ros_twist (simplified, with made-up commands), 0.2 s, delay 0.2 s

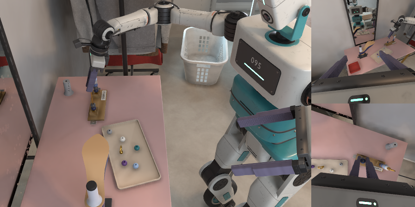R 594 -413 935, 30 -7 -95, -22 -98 0, 20. L 416 288 1227, 66 -57 -48, -63 -77 5, 128. Base. Camera 793 652 1774, -32 -68 -66, -91 41 1

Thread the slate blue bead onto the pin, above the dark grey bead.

right_twist: {linear: {x: 0.000, y: -0.001, z: -0.039}, angular: {x: 0.02, y: -0.01, z: 0.00}}
right_gripper: {position: 0.000}
left_twist: {linear: {x: 0.000, y: 0.000, z: 0.000}, angular: {x: 0.00, y: 0.00, z: 0.00}}
left_gripper: {position: 0.128}
cmd_vel: {linear: {x: 0.000, y: 0.000}, angular: {z: 0.00}}
